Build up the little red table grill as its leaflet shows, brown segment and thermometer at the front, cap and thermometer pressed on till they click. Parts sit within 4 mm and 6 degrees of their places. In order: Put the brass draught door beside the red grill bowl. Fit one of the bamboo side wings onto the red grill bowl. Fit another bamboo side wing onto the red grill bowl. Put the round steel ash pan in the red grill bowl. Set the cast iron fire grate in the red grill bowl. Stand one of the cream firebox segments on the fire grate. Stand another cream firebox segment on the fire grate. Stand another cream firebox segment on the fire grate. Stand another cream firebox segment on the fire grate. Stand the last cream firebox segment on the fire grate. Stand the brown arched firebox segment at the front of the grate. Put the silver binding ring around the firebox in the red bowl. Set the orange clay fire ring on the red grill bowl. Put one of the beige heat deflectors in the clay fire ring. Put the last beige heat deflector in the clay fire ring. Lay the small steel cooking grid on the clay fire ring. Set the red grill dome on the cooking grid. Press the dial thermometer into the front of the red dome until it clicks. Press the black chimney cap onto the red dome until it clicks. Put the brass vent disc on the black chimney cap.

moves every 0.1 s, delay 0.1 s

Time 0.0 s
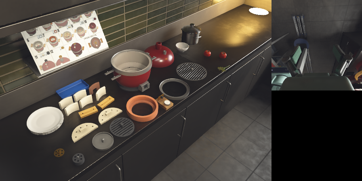C540 R738674519500600500574500567096e739625495

hold
R497501497
R493503493
R483508485
R472513476501500501500
R462518467502500502500
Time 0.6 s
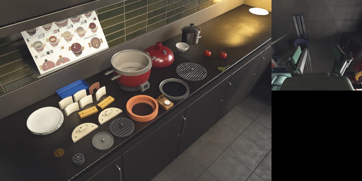C540 R735675516500600500574500567096e735627491

R455522460504500503500
R452523457505500504500
R450524456506500505500
R450524456506500506500
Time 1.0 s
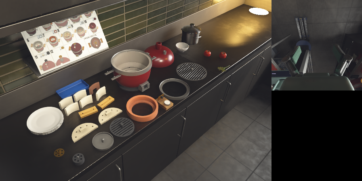C540 R722681505497600503574500567096e727632480

R450524456506500506500
R450524456506500506500
R450524456506500506460
R449524456506500506460
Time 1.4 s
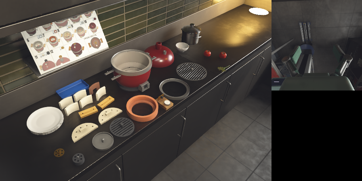C540 R706689491492599510574499567096e717640462

R450523456506500506460
R450523456506500506460
R450523455506500506461
R450524455506500506500
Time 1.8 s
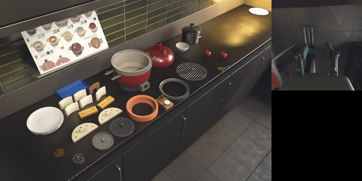C540 R688697475485597518574499567056e704650440

R450524456505500506500
R450524456505500506500
R449523456506500506500
R449523455506500506500
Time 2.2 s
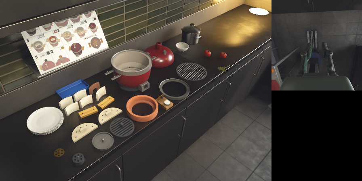C540 R672705460479595524575500566032e694658423

R450523455506500506500
R451523455506500506500
R451524455506500506500
R451524455506500506500
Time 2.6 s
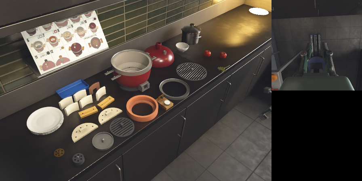C540 R657712448474592530575499566032e687664411

R451524455505500506500
R453523456504500505500
R455521459504500504500
R462518465
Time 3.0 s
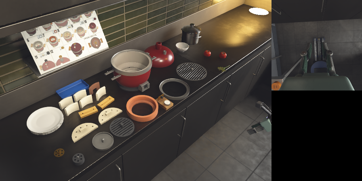C540 R642720433469588536575500566032e678672396

R471514473
R481509482500499501500
R489505490
R495503495
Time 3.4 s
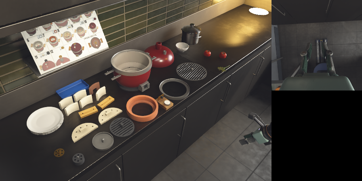C540 R631725423467586538575500566032e670676387

hold
R499500499
hold
hold
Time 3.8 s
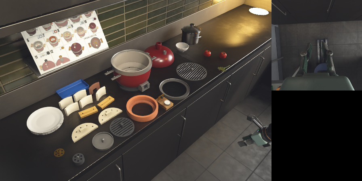C540 R630726422467586538575500566032e670677387

hold
hold
B505500500
B513500500
B522500500
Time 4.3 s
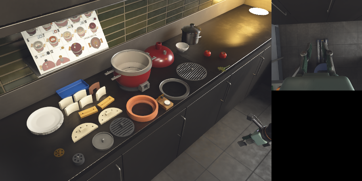C540 R629725423466586538575500566032e669677387

B530500500
B537500500
B545500500
B551500500
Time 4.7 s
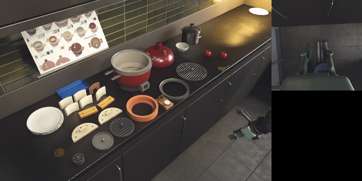C540 R620725433466586538575500566032e661677396

B557499500
B561499500
B565500500
B568500500
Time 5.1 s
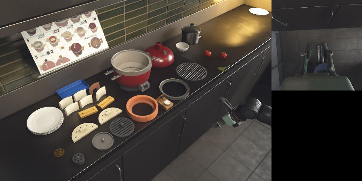C540 R603725452466586538575500566032e645677414

B570500500
B571500500
B571499500
B569499500
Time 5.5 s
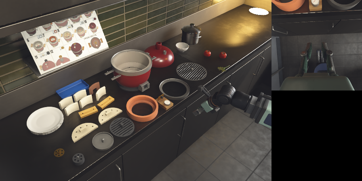C540 R582725475467586538575500566032e625677436

B567500500
B564500500
B560500500
B554500500
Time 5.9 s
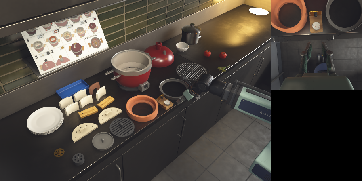C540 R563726496467586538575500566032e605677458

R500500499 B548500500
B541500500
B534500500
B526500500
